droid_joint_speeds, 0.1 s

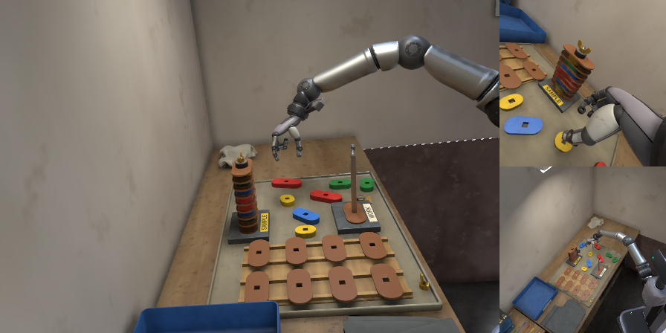R joints 161 53 -41 61 18 -44 -38, 420 -619 176, 15 26 -95, 85 -52 -1, 34, tips 13 7 105, 13 71 105, 5 37 63, -8 33 55. Torso joints 734. Base. Camera 1226 199 622, -58 -72 -38, -74 66 -11

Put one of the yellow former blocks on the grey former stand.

[-0.65, 0.58, 0.61, -0.55, -0.08, -0.09, -0.37, 0.58, 0.000, 0.000, 0.000, 0.000, 0.000, 0.000, 0.000, 0.000, 0.000, 0.000, 0.000, 0.000, 0.000, 0.000, 0.000, 0.00]
